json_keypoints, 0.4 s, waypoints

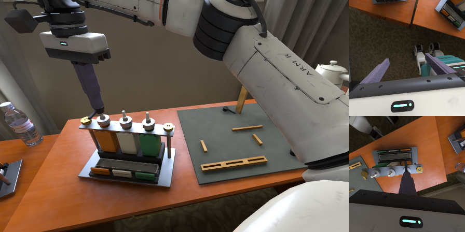R 540 -68 216, 1 0 -100, 81 59 1, 0. L 280 301 367, 0 0 -100, 0 -100 0, 128. Base. Head -34 37. Camera 141 -48 432, 66 -44 -61, -56 -83 0
{"right": {"points": [539.0, -67.7, 335.9, 532.2, -73.5, 215.8, 548.4, -61.7, 216.0]}, "left": {"points": [279.3, 301.5, 486.7, 279.7, 227.2, 366.9, 279.4, 375.2, 366.6]}, "base": [0.0, 0.0, 0.000], "head": [-0.593, 0.652]}

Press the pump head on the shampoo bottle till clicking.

{"right": {"points": [541.3, -67.9, 323.8, 533.2, -74.0, 203.9, 549.3, -62.2, 203.8]}, "left": {"points": [280.3, 301.3, 486.4, 280.6, 227.0, 366.5, 280.3, 375.0, 366.2]}, "head": [-0.592, 0.652]}
